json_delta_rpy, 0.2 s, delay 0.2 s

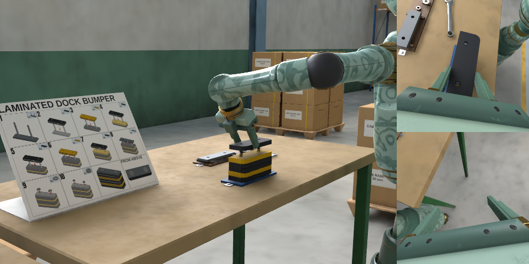R 408 -482 147, 44 37 -82, 64 -77 0, 110. L 341 497 119, 8 -57 -82, -99 -13 -1, 54. Base. Camera -619 1566 403, 73 -66 -17, -67 -74 0

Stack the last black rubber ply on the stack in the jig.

{"left": {"position": {"x": 0.2, "y": 0.3, "z": -9.2}, "grip": 0.44}}
